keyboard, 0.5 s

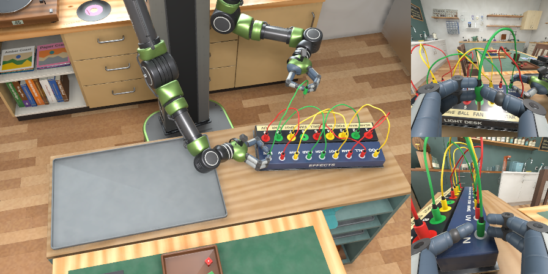R 225 1203 796, 99 15 -8, -6 -12 -99, 20, tips 0 -18 127, 12 19 130, -12 19 131. L 354 1073 981, 10 13 -99, -99 9 -9, 4, tips 0 10 125, 12 -11 130, -12 -11 130. Base. Camera 1269, 0 81 59, 100 0 0

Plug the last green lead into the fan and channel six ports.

R> a60 r13 w4 z2 thumb 0 0 1 index 0 -1 0 L> f2 s3 x4
